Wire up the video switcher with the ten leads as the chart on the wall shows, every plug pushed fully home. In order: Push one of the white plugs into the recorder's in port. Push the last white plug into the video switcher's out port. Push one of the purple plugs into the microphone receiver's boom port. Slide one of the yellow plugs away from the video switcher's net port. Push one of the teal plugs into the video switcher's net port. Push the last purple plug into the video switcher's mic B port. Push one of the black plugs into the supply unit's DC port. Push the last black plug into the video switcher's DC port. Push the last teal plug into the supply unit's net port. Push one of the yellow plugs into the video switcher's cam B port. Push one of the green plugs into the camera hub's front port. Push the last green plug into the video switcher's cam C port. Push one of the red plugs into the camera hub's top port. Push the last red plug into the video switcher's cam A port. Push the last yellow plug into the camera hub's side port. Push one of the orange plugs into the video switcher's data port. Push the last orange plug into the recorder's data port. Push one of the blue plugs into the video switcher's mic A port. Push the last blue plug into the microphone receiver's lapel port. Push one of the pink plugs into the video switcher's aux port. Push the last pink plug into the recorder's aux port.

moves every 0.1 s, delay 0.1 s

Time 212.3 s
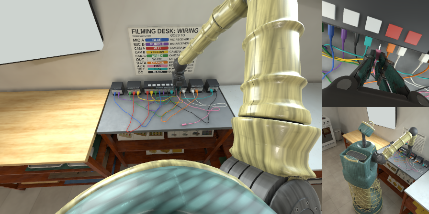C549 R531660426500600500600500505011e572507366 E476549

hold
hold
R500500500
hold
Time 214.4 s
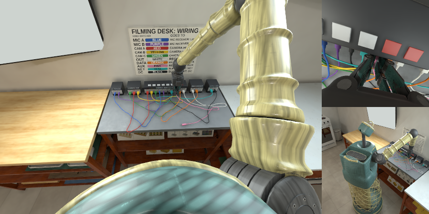C549 R531664432500600497600500505011e572513369 E476549

R499499498e501499499
Re501499499
hold
hold
R499499498500500500510
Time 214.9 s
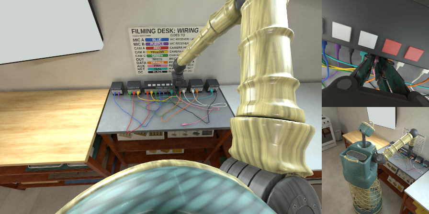C549 R531664431500600498600500505011e572512368 E476549

R499499498500500500506
hold
hold
R500496500
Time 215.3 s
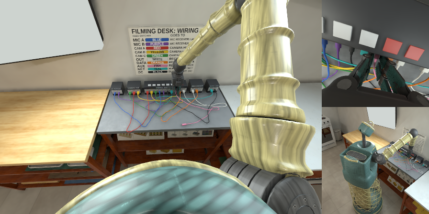C549 R531663431500600498600500505017e572512369 E476549

R500490500
R500486494500497500500
R501486484500492500500
R504490471500484500533
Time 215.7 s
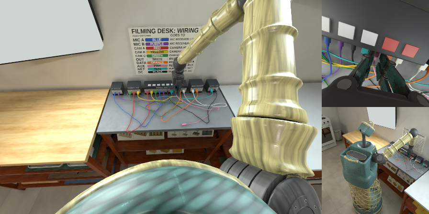C549 R531660430500600498600500507017e573509367 E476549

R507495458501474500500e519484485
R509499449501466500500e523486484
R509500447500462500500e524488485
R509500447500460500500e523489485
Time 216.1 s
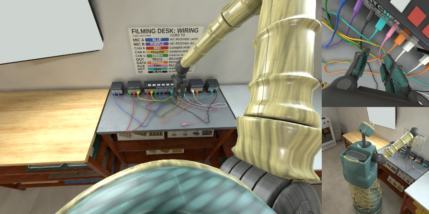C549 R534657413500600500590500543050e581502360 E476549

R509500447500460499500e521490485
R510500446499460499500e519492486
R510499447499460500500e518491486
R509500448499461500500e515491487
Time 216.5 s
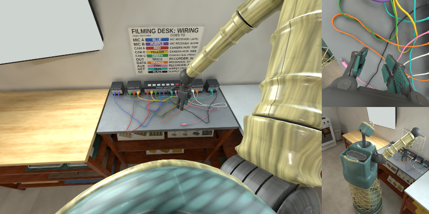C549 R538658390501600501548499588050e589497354 E476549

R509500449500462500500e511492488
R508500456500468500500
R505499468499477500500
R502500481499486500500
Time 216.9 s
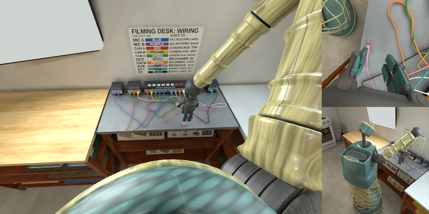C549 R543658368500600501494499600050e593493348 E476549

R501502492499494500500
R501502499
R500501500
hold
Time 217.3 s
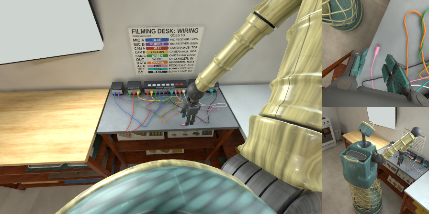C549 R543658363499600500480500598050e594492348 E476549

hold
hold
hold
R500510501500500500473e497508508
R500520501e492515516
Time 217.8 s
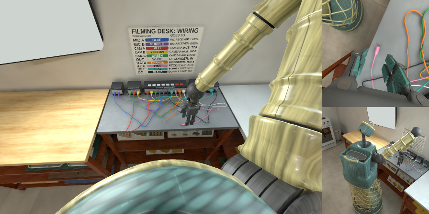C549 R543659363500600500481500598050e594492348 E476549

R501526501e491519520
R501526501e494521519
R500517500e498516513
R500507500500501500477e500507505
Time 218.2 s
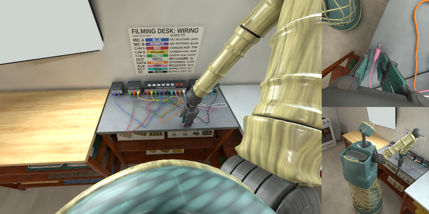C549 R544670363500600500481500598023e591500356 E476549

Re500502501
R499500499
hold
R500499500
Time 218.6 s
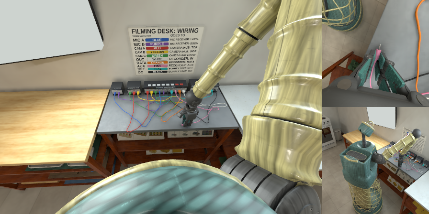C549 R544671364500600500481500598011e590502357 E476549

R500492500
R500482501501501500500
R504468508501506500500e512475475
R511459517500514499500e527475466
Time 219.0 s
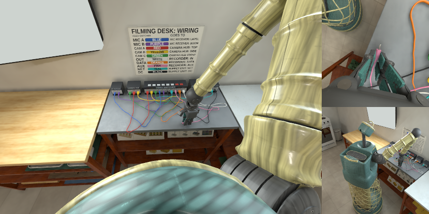C549 R544665364499600501483499599011e591499354 E476549

R519463530499524500500
R525474542499532500500
R529487549499537500500e521503490
R530496551500539499500e512508500
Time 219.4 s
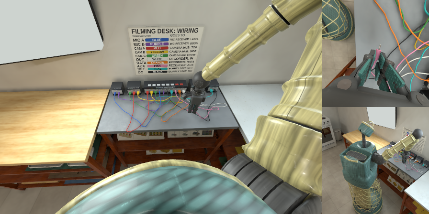C549 R553651379499600500523500597011e604492341 E476549

R530499550501540499500e505509505
R531500550501540499500
R531500550501539500500
R531500550501538500500
